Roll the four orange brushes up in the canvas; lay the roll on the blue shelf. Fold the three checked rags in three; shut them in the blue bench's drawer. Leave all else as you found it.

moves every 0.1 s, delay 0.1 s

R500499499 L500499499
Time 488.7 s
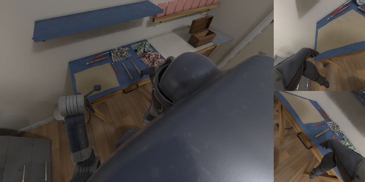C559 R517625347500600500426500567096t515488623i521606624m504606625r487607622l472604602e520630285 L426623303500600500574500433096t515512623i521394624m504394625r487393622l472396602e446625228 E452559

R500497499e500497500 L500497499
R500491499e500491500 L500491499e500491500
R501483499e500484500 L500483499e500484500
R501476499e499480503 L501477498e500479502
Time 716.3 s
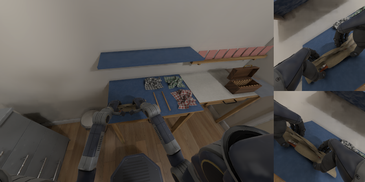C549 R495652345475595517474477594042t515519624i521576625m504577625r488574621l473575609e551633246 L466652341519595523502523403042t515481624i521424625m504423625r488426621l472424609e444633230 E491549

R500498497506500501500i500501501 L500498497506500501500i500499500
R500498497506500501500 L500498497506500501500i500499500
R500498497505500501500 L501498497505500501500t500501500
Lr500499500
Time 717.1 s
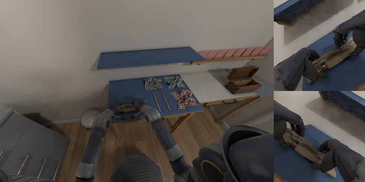C549 R495651345474593525474468591045t515517624i521577626m504576625r488577621l473580609e552632242 L466651340518593532502532405045t515483624i521423625m504423625r488423621l472420609e443632225 E491549

R501498497503500500500 L501499497503500501500
R500498496504500500500t500505500i500495500m500496500r500495500l500495500 L501498496503500501500t500495500i500505500m500505500r500505500l500504500
R501499496504500501500t500502500i500499500m500500501r500495500l500495500 L501498496504500500500i500501500m500501500r500506500l501507500
R501499497504500501500t500505499i500498500m500499500r500495500l500495500 L500498497504500500500t500494499i500503500m500502500r500506500l501507500
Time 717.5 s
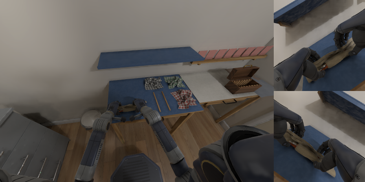C549 R495651344473591530474463589034t516522624i521571625m504572625r488571621l472573609e553632238 L466651339517591537502537407034t515478625i521429625m504429625r488429621l472426609e442631222 E491549

R501498497504500501500t499500500i500499500r500497500 L500498497504500501500t500499500i500501500
R500498496503500501500t500504499i500497499m500498499r500497500l500497500 L500498497504500501500t500495499i500503499m500503499r500503500l500503500
R500498497503500500500t500500501i501500500m500499500r500499500 L501499497503500500500t500502500i501500500m499500500r500496500l500496500
Rt500504500i500498500m500499500r500499500 L501499498502500500500i500499500m500499500
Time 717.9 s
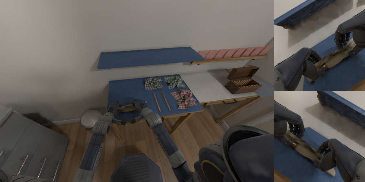C549 R495650343472590535475458587030t515525624i521568625m504571625r488566621l472569609e554631236 L466650339517589542501542409028t515474624i521431625m504431625r488433621l473431609e442631219 E491549

R500500499501500500500t500498501i500502501r500504500l500504500
R501500499
hold
Rt500499500
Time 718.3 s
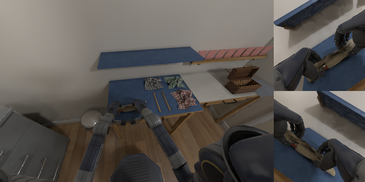C549 R495650343472589536475457587032t515524625i521570626m504571625r488570621l472572609e554631235 L466650339516589542501543410032t515477624i521429625m504429625r488429621l473427609e442631218 E491549

hold
R500500499499500500500 L500500499499500500500
R500501500498500500500 L500501499498500500500
hold
R500500499
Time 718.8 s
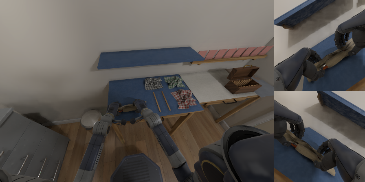C549 R495651343472590534475459588032t515524625i521570626m504571625r488570621l472572609e554631236 L466650338517590540501541409032t515477624i521429625m504429625r488429621l473427609e442631219 E491549

L500500499
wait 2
R500501499 L500501499
R500502499 L500502499
hold
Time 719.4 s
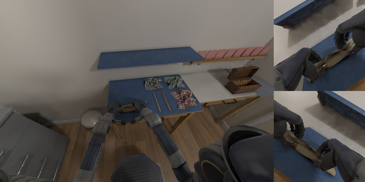C549 R495651343472590534475459588032t515524625i521570626m504571625r488570621l472572609e554631236 L466651338517590540501541409032t515477624i521429625m504429625r488429621l473427609e442631219 E491549

hold
hold
R500501500499500500500 L500500500499500500500
L500501500
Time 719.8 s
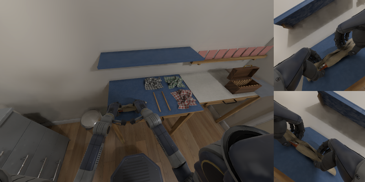C549 R495651343472590533475460588032t515524625i521570626m504571625r488570621l472572609e554631236 L466651338517590540501540408032t515477624i521429625m504429625r488429621l473427609e442631219 E491549

R501501499
L500500499
hold
hold
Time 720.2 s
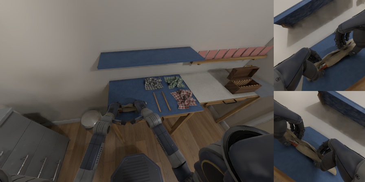C549 R495652343472590533475460588032t515524625i521570626m504571625r488570621l472572609e554631236 L466652339517590540501540408032t515477624i521429625m504429625r488429621l473427609e442631219 E491549

hold
R500500500497500499500 L500500500497500499500
R500500500495500499500 L500500500495500499500
hold
hold
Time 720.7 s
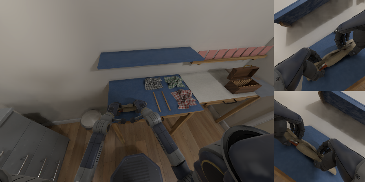C549 R495652343473592529474464590032t515524625i521570626m504571625r488571621l472572609e553631238 L466652339517592536502536407033t515477624i521429625m504429625r488429621l473427609e442631221 E491549

R500499499
hold
hold
hold
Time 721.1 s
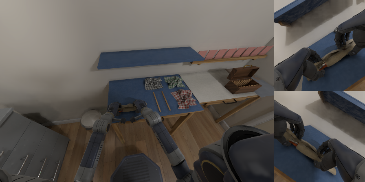C549 R495652343473592529474464590032t515524625i521570626m504571625r488571621l472572609e553631238 L466652339517592536502536407033t515477624i521429625m504429625r488429621l473427609e442631221 E491549

R500500500497500500500 L500500500498500500500
R500500500495500499500 L500500500496500499500
L500501499496500499500
hold
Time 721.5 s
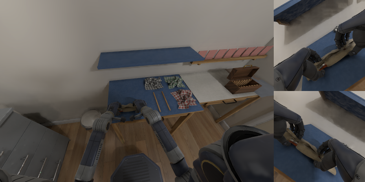C549 R495652343474593525474468591032t515524625i521570626m504571625r488571621l472572609e553632240 L466652338518593531502532405033t515477624i521429625m504429625r488429621l473427609e443632223 E491549

L501499499
hold
R500500499
hold
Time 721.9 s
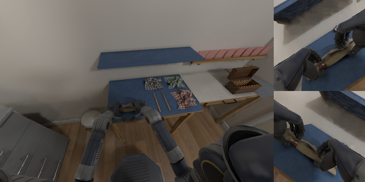C549 R495652343474593525474468591032t515524625i521570626m504571625r488571621l472572609e553632240 L466652338518593531502531405033t515477624i521429625m504429625r488429621l473427609e443632223 E491549

Rt500504500i500495500m500497501r500496500l500496500 L500500499501500500500t500496500i500503500m500504500r500504500l500503500
R500499498502500501500m500496501 L500500499502500500500i500504500m500505500r500505500l500504500
R500499497504500501500t500501500i500499500m500498500r500496500l500496500 L500499498504500501500t500496500i500504500l500504500
R501499497504500500500t500506499i500497499m500499499r500494500l500494500 L500499496505500501500i500501500m500501500r500505500l500505500
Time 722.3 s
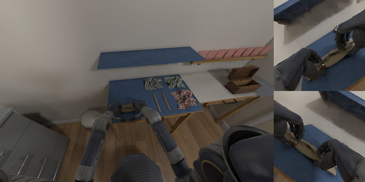C549 R495652342473593527474466591025t515527625i521566626m504568626r488567621l472569609e553632239 L466652338518593533502533406026t515474624i521432625m504433625r488433621l473430609e443632222 E491549

R501499497504500500500i500497499m500499499r500494500 L501499496504500501500t500497500i500501500r500504500l500505500
R500500497505500501500 L501499497504500501500t499500500m500501500l500503500
R500500497505500501500 L500500497505500500500t500497500i500502500m500502500r500503500l500503500
R501500497504500501500 L500500497505500500500t500499500i501500500m500501500r500501500l500501500
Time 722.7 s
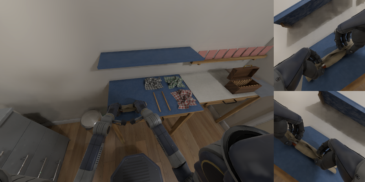C549 R495652342473590534474459588019t515532624i521564625m504567625r488561621l472564609e554631235 L466652337517590540501541409022t515472624i521434625m504434625r488437622l472435609e442631218 E491549

R500499497504500501500 L500500497504500501500t500501500r500496500l500496500
R501500497505500501500t500496501i500502501m500499501r500505500l500505500 L500500498504500501500r500496500
R501500497504500501500 L500500498504500501500
R500499498502500500500m500499500 L501499498503500500500i499501500
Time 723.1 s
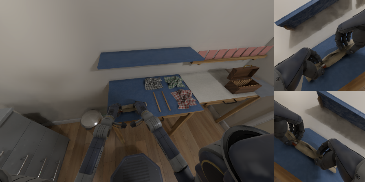C549 R495652341471587540475453585022t515529624i521565626m504567626r488565621l472567609e555630231 L466652337516587546500547411023t515472624i522434625m504435625r488434622l472432609e442630215 E491549

hold
L500500499
hold
hold
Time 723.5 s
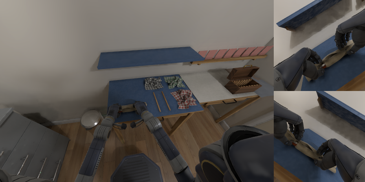C549 R495652341472587540475453585022t515528625i521566626m504566625r488566621l472569609e555630231 L466652337516587547501547412023t515472624i521435625m504435625r488434622l472431609e442630214 E491549

hold
R501500499502500500500t500505500i500495500m500496500r500496500l501495500 L500499498502500501500t500496500i500503500m500504500r500504500l500505500
R501500498504501501500t500506500i500494500m500495500r500495500 L500499497504500501500i500504500m500505500r500505500
R501500496505501501500m500495500r500495500l500495500 L501499497504500500500t500496500i500504500m500505500r500505500l500505500
R501499496505500501500t500504499i500497499m500499500r500493500l500494500 L501500497504500500500t500499500i500501500m500501500r500503500l500503500
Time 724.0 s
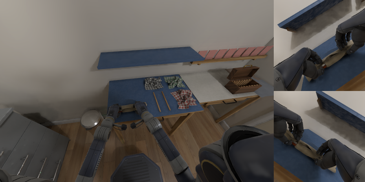C549 R495652341471585543476450583014t515533625i521561626m504562625r488562622l473564609e556629229 L466652336515585550500551414016t515469624i521438625m504439625r488438622l472436609e442629212 E491549

R501499497505500501500t500501500i500499500m500498500r500499500l500499500 L500500497505500501500t500497499i500502499m500501499r500505500l500505500
R500499498505500500500m500499500 L500500497505500501500t500498500i500502500m500501500r500501500l500501500
R500500497504500500500 L501499496504500501500i500501500m500501500r500504500l500504500
R501500497504500501500t500499500 L501499496504500501500t500498500m500501500
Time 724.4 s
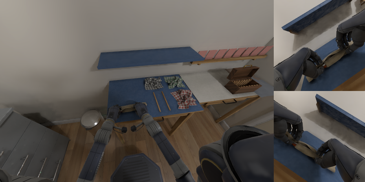C549 R496652340471582550476444579010t515534625i521559626m504560625r488560622l473562609e556628226 L466652336514582556500556417011t515467624i521440625m504440625r488441622l472440610e442628209 E491549

R500499497505500501500 L500499497505500500500t500500501r500498500l500498500
R500499497505500501500 L500500497505500500500t500497500i500501500m500501500r500502500l501501500
R501500497505500501500 L501500497505500501500t500501500m500499500r500497500l500496500
R501500497504500501500 L501500497504500501500m500499500
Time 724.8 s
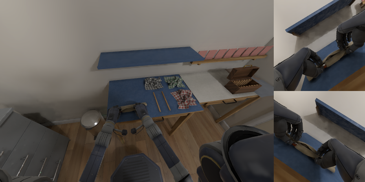C549 R496651339470578555477438575011t515534624i521559626m504560625r488560622l473562609e554627222 L467651335514578561499562422009t515465624i521440625m504441625r488443622l472441610e445627206 E491549

Lt500501500
R500500499501500500500 L500499499501500500500
hold
R500499499
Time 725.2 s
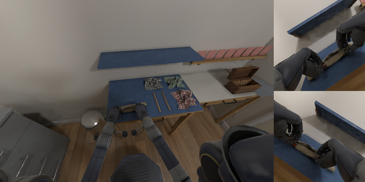C549 R496652339469576558477435573011t515534624i521559626m504560625r488560622l473562609e553626221 L467651334513576564499565424010t515466624i521441625m504440625r488440622l472437610e446626206 E491549

Rt500496500i500504500m500504500r500504500l500504500 Lt500505500i500495500m500496500r500495500l501496500
R500498499t500488500i500513500m500512500r500512500l501509500 L501498499t500513500i500486500m500487500r500492499l501488500
R500496499t500486500i500514500m500513500r500512500l500510500 L501496499t500514500i500486500m500487500r500486500l500488500
R500493498r500510500l500510500 L500493499r500490500l500491499
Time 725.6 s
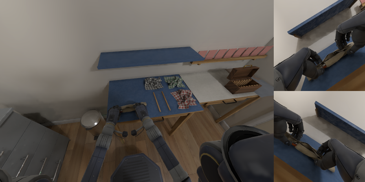C549 R496651339469576558477435573026t515526625i521567626m504568625r488568622l473569609e553626221 L467651334513576564499565424027t515474624i521432625m504432625r488434621l473430610e446626206 E491549

R501490498m500504500 L500490498r500493500
R501487498499500500500 L500488498499500500500r500498500l500498500
R501486499498500499500 L499486499498500500500
R502487503495501498500 L497487502494499501500
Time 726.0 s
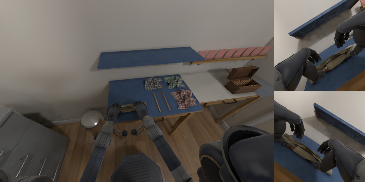C549 R496646338469576557477436574040t515519624i521574626m504574625r488575622l473576609e554626221 L467646334513576563499564423039t515481624i521426625m504426625r488425622l472423609e444626205 E491549

R504490506491502497500 L496490504491498501500
R505493508488502496500 L494493506488498500500
R505494509487501495500 L493494507486498500500
R505495509486502495500 L494495508485498501500
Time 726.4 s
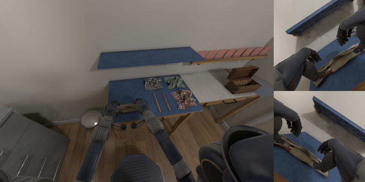C549 R498643341476587543476452584040t515519624i521574626m504574625r488575622l473576609e555630231 L464643336511587548501549413040t515481624i521426625m504426625r488425622l472423609e442630214 E491549

R506495509486502495500 L493495508485498501500
R506496510486502495500 L493495508485498501500
R506496510486502494500 L493495507485498501500
R506496509486502494500 L493496507485497501500
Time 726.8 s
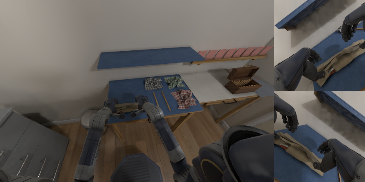C549 R501641345484596524476473593040t515519624i521574626m504574625r488575622l473576609e550633247 L461641339509596527503527404040t515481624i521426625m504426625r488425622l472423609e444633231 E491549

R506495509486502495500 L493496507485497501500
R506495509486502495500 L493496508485498501500
R506496510486502495500 L493496508485498501500
R506496510486502495500 L493496508485498501500e506493540
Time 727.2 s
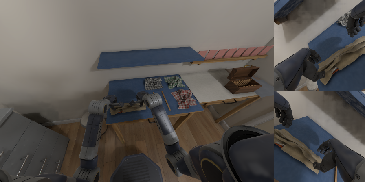C549 R504640349492600503477496597040t515519624i521574626m504574625r488575622l473576609e546632264 L458640342507600505507504400040t515481624i521426625m504426625r488425622l472423609e445632249 E491549

R506496510486502494500 L493496508485498501500
R506496510486503494500 L493496507486498501500
R506496510487503495500 L492496507486497501500
R506496509487502496500 L493496507486498501500
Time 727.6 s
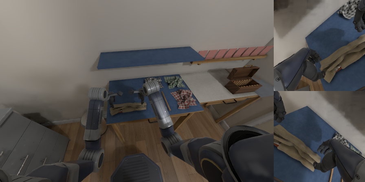C549 R507638353500598481482518597040t515519624i521574626m504574625r488575622l473576609e542627280 L454638345506598482511482402040t515481624i521426625m504426625r488425622l472423609e446627265 E491549

R506497508488501496500 L494496507487498501500
R505498507490501496500 L495497506489498500500
R503498505493501497500 L496498504492499500500
R502498503495501498500 L497498502495500500500
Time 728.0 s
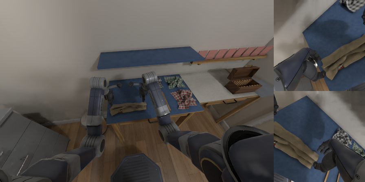C549 R509637355505594466485535593040t515519624i521574626m504574625r488575622l473576609e539621289 L452637347506594466513465407040t515481624i521426625m504426625r488425622l472423609e447621275 E491549

R501498501497501499500 L498498501497500501500
hold
hold
hold
